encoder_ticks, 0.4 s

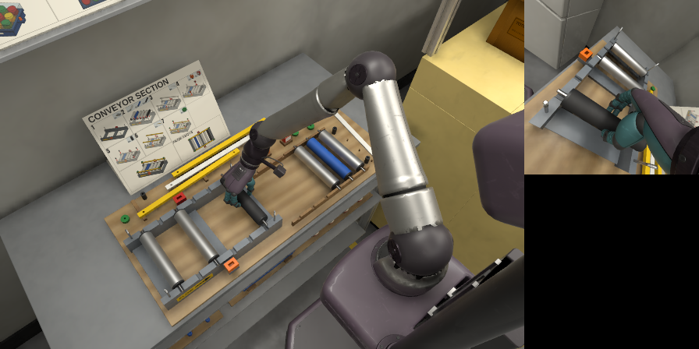R joints 23 64 34 91 2 33 -98, 524 109 105, 0 -9 -100, -2 100 -9, 33, tips 14 23 124, 23 71 125, 6 71 125, -10 43 56, -22 42 51. Torso joints 878. Base. Camera 8 420 1130, 44 -33 -83, -61 -79 -1
2308,2779,2440,3083,2071,2426,933,33,14,23,124,23,71,125,6,71,125,-10,43,56,-22,42,51,878,0,0,2048

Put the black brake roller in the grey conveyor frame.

2309,2782,2440,3082,2070,2423,931,18,17,52,115,22,56,121,6,58,120,-10,43,56,-22,42,51,878,0,0,2048
